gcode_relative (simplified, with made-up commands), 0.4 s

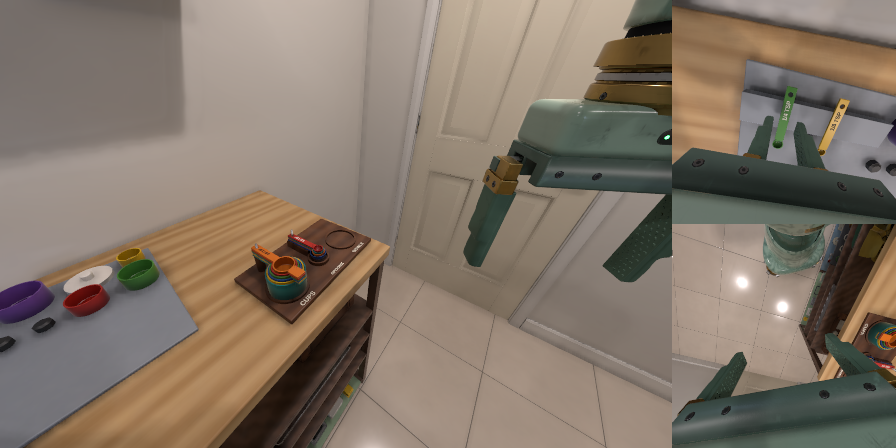R 383 -150 278, 0 0 -100, 0 100 0, 110. L 191 807 70, 0 -1 -100, 83 -55 1, 30. Base. Camera 207 14 413, 82 13 -55, 15 -99 0

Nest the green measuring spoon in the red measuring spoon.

T2 G91 G1 X5.2 Y7.2 Z-18.0 A0.5 B-0.4 C0.0 S29.9
